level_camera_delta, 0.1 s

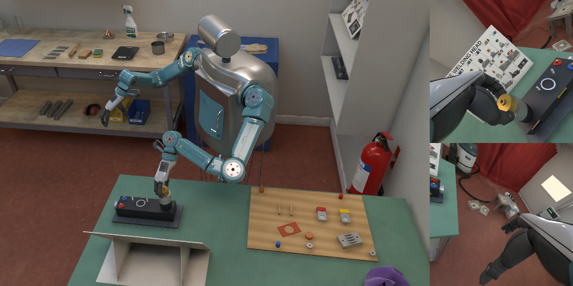R -503 1034 1438, 0 100 0, -83 0 -56, 96, tips 15 -12 123, 21 106 124, 4 106 125. L -231 1103 1033, 0 100 0, 31 0 95, 41, tips 16 -19 125, 24 -74 126, 7 -75 126. Base. Camera 1283, -1 64 77, 100 1 0

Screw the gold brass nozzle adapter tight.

R500500500 L499501501500501500493t499494500i500506500m500506500 B500500500
